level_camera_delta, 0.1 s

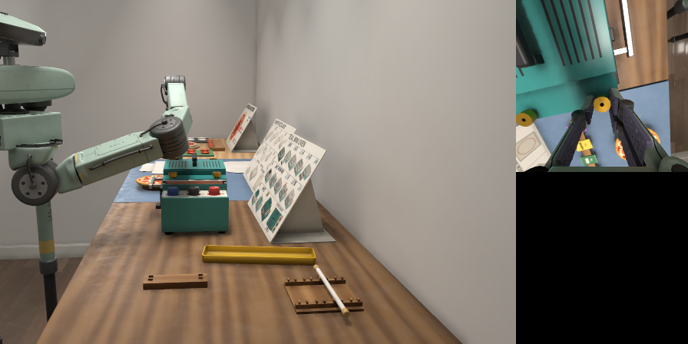R -282 298 1709, 0 100 0, -100 0 10, 24. Base. Camera 473, 0 20 98, 100 -2 0

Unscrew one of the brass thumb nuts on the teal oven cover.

R501499500500513500495 B500500500
